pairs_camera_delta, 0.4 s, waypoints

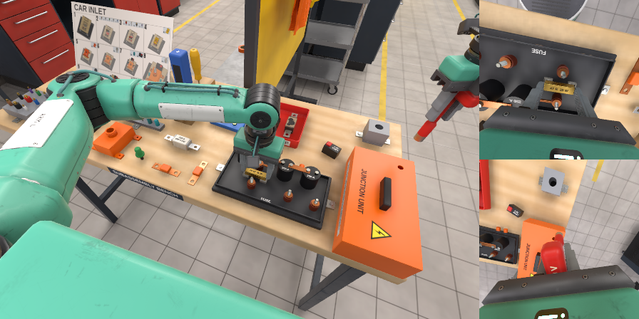R 431 -98 501, 1 64 77, 100 -4 3, 21. L 45 28 621, 0 64 77, -93 -29 24, 59. Base. Camera 540, 0 -64 -77

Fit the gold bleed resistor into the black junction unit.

R: position x=+0 y=+0 z=+0 rotation rx=-0.2 ry=-0.3 rz=-0.2 grip=-21 | L: position x=+0 y=+3 z=+4 rotation rx=+0.0 ry=+0.4 rz=+0.4 grip=+15 | base forward=+0 left=+0 turn_left=+0.0
